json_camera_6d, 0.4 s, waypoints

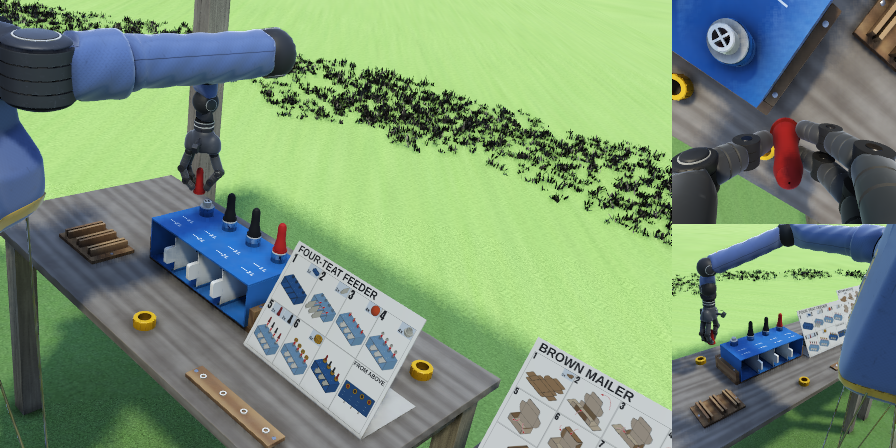R -419 -126 2217, -14 89 44, -97 -22 13, 20, tips 0 -22 176, 15 21 178, -15 19 178. Base. Camera 1093, 14 -89 -43
{"arm": {"position": [-0.419, -0.126, 2.217], "rotation": [-0.208, 0.407, -0.889, -0.968, -0.217, 0.127], "gripper": 0.020, "thumb": [0.000, -0.022, 0.176], "index": [0.015, 0.021, 0.178], "middle": [-0.015, 0.019, 0.178]}, "base": [0.000, 0.000, 0.000]}

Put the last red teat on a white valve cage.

{"arm": {"position": [-0.366, -0.135, 2.115], "rotation": [-0.205, 0.395, -0.895, -0.968, -0.218, 0.126], "gripper": 0.005, "thumb": [0.000, -0.017, 0.175], "index": [0.015, 0.018, 0.177], "middle": [-0.015, 0.015, 0.176]}, "base": [0.000, 0.000, 0.000]}
